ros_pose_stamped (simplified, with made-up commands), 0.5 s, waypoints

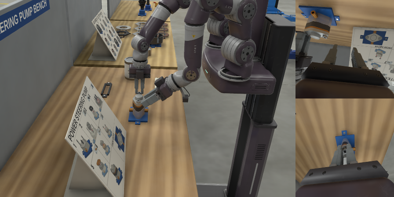R 452 70 105, 1 1 -100, -100 -7 -1, 15. L 413 247 148, 75 -13 -65, 17 99 0, 45. Base. Camera 394 1339 729, 1 -89 -46, -100 -3 2
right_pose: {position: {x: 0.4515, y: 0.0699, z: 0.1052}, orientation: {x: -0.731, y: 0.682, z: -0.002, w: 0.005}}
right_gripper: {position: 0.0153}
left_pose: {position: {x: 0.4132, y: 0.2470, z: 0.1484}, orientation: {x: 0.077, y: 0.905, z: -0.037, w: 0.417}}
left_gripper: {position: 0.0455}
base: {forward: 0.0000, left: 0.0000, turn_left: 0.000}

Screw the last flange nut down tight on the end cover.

right_pose: {position: {x: 0.4454, y: 0.0737, z: 0.1032}, orientation: {x: -0.289, y: 0.957, z: 0.005, w: 0.005}}
right_gripper: {position: 0.0000}
left_pose: {position: {x: 0.4135, y: 0.2475, z: 0.1483}, orientation: {x: 0.077, y: 0.905, z: -0.037, w: 0.417}}
base: {forward: 0.0000, left: 0.0008, turn_left: 0.000}
